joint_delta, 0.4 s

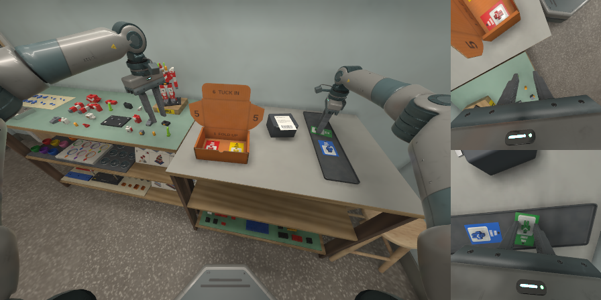R joints 93 38 -100 42 -82 87 -62, 769 -488 23, -1 0 -100, 91 -41 -1, 41. L joints 104 40 -92 86 -80 98 -74, 667 274 161, 0 0 -100, -86 50 0, 40. Torso joints 551. Base. Head 0 45. Camera 138 -1 498, 70 0 -71, 0 -100 0

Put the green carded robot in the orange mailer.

R571552510696498550519498 B500500500
